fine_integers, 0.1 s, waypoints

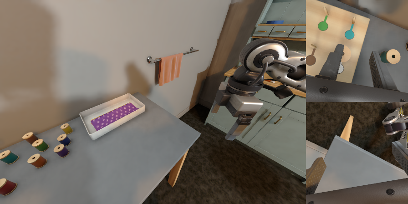R 330 -275 162, 0 0 -100, -97 23 0, 108. L 308 552 103, 41 40 -82, 69 -72 0, 43. Base. Camera 126 -12 422, 79 -11 -60, -14 -99 0
33003,-27481,16220,19531,-24563,-29,10783,30817,55218,10258,-25953,-10398,-8172,4280,0,0,0

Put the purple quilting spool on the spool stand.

33006,-27563,16220,19532,-24565,-30,10783,32047,51686,10490,-26932,-9298,-7744,4280,1,0,7
